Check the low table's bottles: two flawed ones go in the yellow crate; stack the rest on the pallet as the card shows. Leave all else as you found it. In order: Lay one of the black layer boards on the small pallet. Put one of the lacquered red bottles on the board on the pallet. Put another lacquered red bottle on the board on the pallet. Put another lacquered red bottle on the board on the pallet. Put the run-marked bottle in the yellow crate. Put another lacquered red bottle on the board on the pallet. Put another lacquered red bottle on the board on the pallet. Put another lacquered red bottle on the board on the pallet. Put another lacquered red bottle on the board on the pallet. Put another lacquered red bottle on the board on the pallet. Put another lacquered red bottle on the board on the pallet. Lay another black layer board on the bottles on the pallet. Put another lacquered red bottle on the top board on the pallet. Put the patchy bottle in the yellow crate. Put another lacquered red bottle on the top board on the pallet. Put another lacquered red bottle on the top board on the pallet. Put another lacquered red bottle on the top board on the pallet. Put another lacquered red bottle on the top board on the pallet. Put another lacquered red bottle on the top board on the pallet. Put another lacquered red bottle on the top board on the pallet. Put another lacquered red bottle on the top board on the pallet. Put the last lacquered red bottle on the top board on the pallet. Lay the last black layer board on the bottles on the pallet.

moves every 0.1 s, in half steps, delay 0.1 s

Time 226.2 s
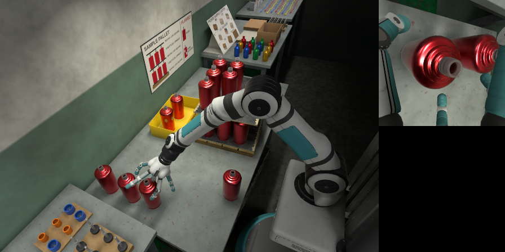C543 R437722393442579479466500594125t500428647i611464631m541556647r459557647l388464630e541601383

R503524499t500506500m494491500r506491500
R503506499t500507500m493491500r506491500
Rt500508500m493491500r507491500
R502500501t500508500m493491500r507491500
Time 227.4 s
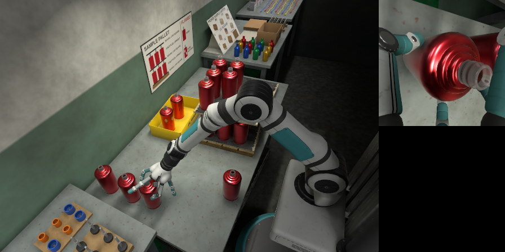C543 R437728393442579479466500594077t500450646i610464632m527538646r475535647l388464630e539603384

R503494499i493502505m480473487r518474487l506502505
R506472502i493502505m481474488l506502505
R512446503i494502504l506502505
R534426510499502502500i494502504l506502504
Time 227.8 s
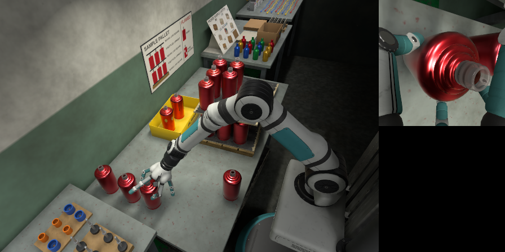C543 R438723393442579479466500594075t500450646i602467638m525537646r475534646l397467637e542600383

R557420515500506500500t500533487i494502504l506502504
R573420520500508500500i493502504l505501503
R580424523500508500500i493502504l506502503
R582428531500508500500
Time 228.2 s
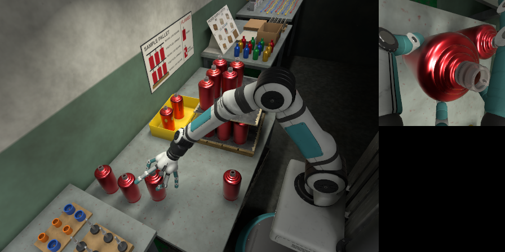C543 R450709396441579482470500595075t500450646i596469642m525537646r475534646l402468641e559588380

R581430537500508500500t500533488i495502503m483473488r519476487l504501502
R580434546498510499500l505502502
R577438554498512499500
R577440558500512500500
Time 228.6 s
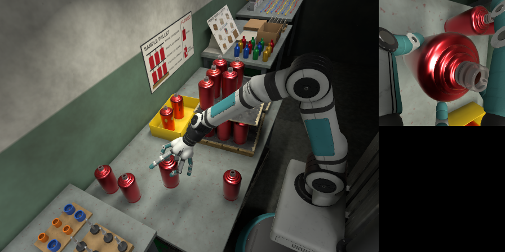C543 R467695405440579486477500597075t500450646i590471645m526536646r476534646l409470644e576580376

R576440560500512500500
R576440560500512500500
R576442563500514500500
R576442563500514500500
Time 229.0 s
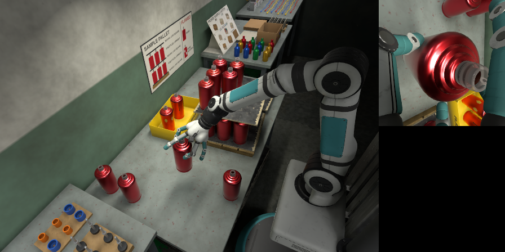C543 R483683418439578491485500599075t500450646i590471645m526536646r476534646l411471645e590576371

R576442563500514500500
R574444566501514498500
R572448569501514498500
R572454574500516500500
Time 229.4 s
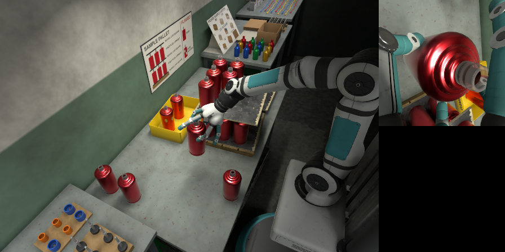C543 R499671432438579498496500600075t500450646i590471645m526536646r476534646l411471645e598575365

R571458578500516500500
R569460582500518500500
R567464585500518500500
R564470586500520500500
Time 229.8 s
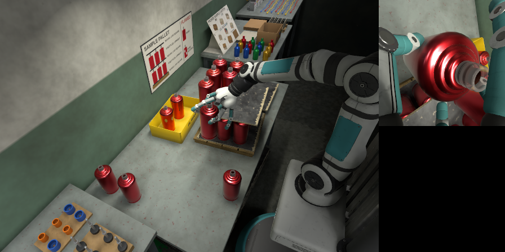C543 R516662451438578506510500600075t500450646i590471645m526536646r476534646l411471645e599575364

R563474587501520498500
R562474589501520498500
R562476589500520500500
R558476584500520500500
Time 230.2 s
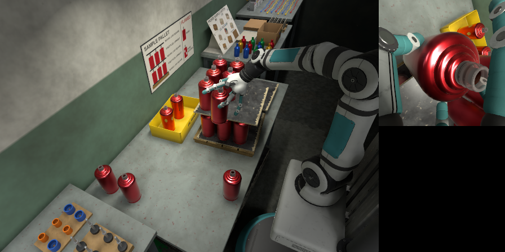C543 R529658470440579514524500597075t500450646i590471645m526536646r476534646l411471645e598576370

R550480574502516501500
R529498554502512501500
R507516538500508500500
R492530528
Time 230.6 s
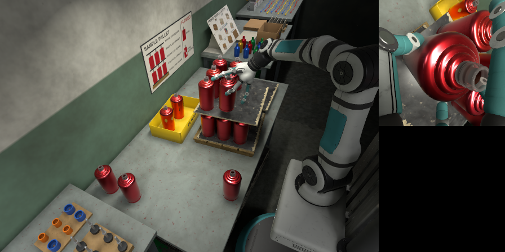C543 R536657482441579520532501595075t500450646i590471645m526536646r476534646l411471645e596577377

R488536526503502499500
R493536519
R496528510
R500514500
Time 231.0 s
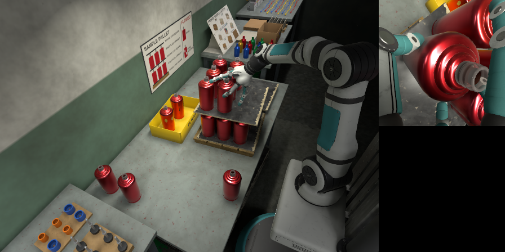C543 R533665487442579521534500594075t500450646i590471645m526536646r476534646l411471645e595578383

hold
hold
hold
R501498498t500525492m486480492r514481491
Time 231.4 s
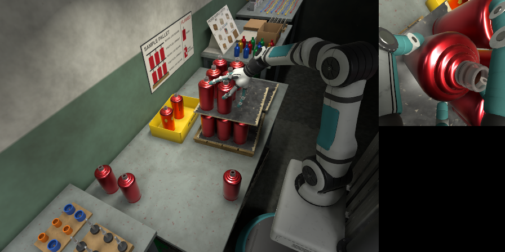C543 R533666487442579521534499594075t500450646i590471645m526536646r476534646l411471645e594578383

R501496498t500509498m495493498r505493498
R501494498t500499500m500500501r500500501
R503488499m500501500r500501500
R503470499r500501500
R507450497t500500499m501500499
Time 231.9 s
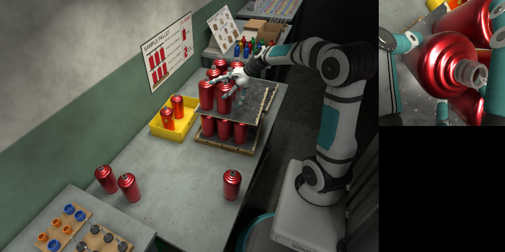C543 R533664487442579521534500594080t500447646i590471645m527539647r475535647l411471645e595578382

R524438489499502502500t500498500i502500499m502501500r498503500l498499499
R542436482499504502500t500494500i509497495m505506500r494507500l491497496
R561440470t500490501i513496492m507509500r491511500l487496493
R569450459t500489501i516494489m508510500r490512500l487496492
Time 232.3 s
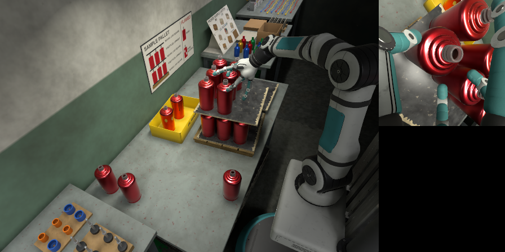C543 R541650484442578522535500593092t500442646i596469642m531543647r471541647l403469641e598576373

R545464444500492500500t500489500i512496491m508510500r491512500l488496491
R510480428501482503500t500490500i511496491m507510500r492511500l489496491
R476496418501472503500t500489500m507510500r492510500
R453508413501466503500t500489500m507510500r493510500l495498496
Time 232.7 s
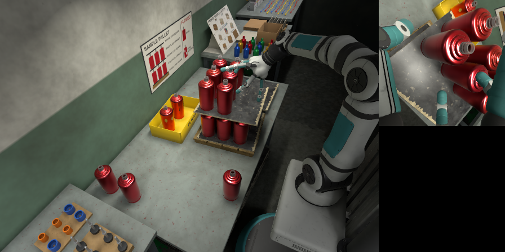C543 R545645469438577516524499597122t500428647i610464631m540555647r460555647l390464632e600575361

R440512415500464504500t500487500i502499498m507510500r493510500l497499498
R437514417500464504500t500489500m507510500r493510500
R430514420500468504500t500491500i501500499m507509499r493509499
R423518427498472503500t500493500m505507500r495507500
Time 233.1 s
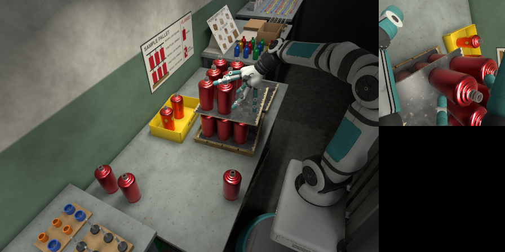C543 R531648450434575500499499600152t500414647i612463629m549567647r451567647l387463629e602576356

R418520436498476503500t500497500r497504500
R412522444498480503500t500501500
R409524454498486503500
R404526460499490502500t500502500
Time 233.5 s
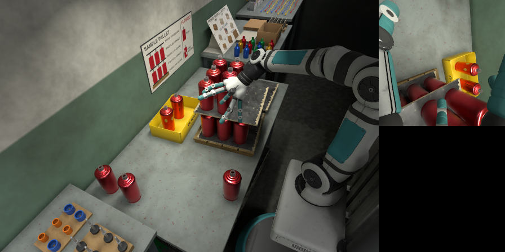C543 R512653437434574490485500599158t500412647i612464629m552571647r448571647l387463630e602575360

R401526466501492503500
R400526467500492504500
R401526470498494503500
R401526470499494502500
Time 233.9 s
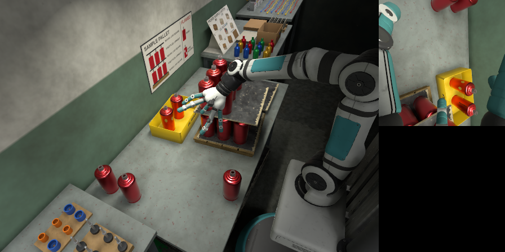C543 R491659430434574485479500598158t500413647i612464629m551571647r448571647l387463630e595576368

R402528468501494503500
R402528468501496503500
R399526469501496503500
R399526469500494504500
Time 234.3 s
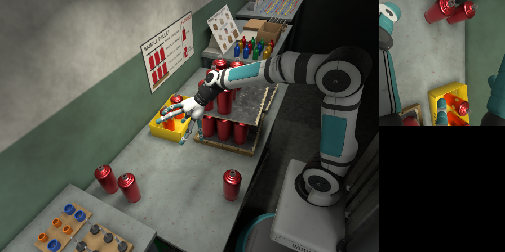C543 R469665423434573483475500597158t500413647i612464629m551571647r448571647l387463630e584578376

R402526468498494503500
R402526468499494502500
R402526468501496503500
R402526468500496504500
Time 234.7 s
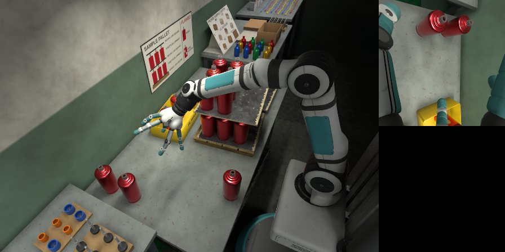C543 R447671415435573479470500595158t500413647i613464629m551571647r448571647l387463630e569583381

R402526468500494504500
R401526470501494503500
R401526470499494502500
R403528469498494503500
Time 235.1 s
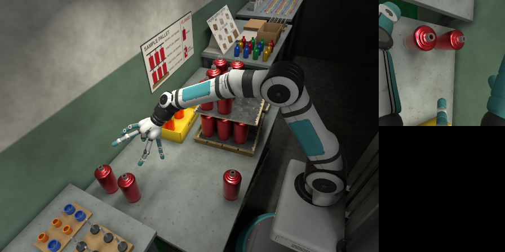C543 R423678407435572475465500594158t500413647i613464629m551571647r448571647l387463630e552593384

R416536472500490504500
R435546475501486503500
R465550485499484502500
R490546494498484503500
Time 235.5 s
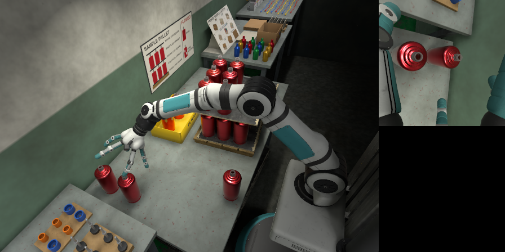C543 R411688402438571468455500589158t500413647i613464629m551571647r448571647l387463630e539604387

R502526501
R503508499
R503500499
hold
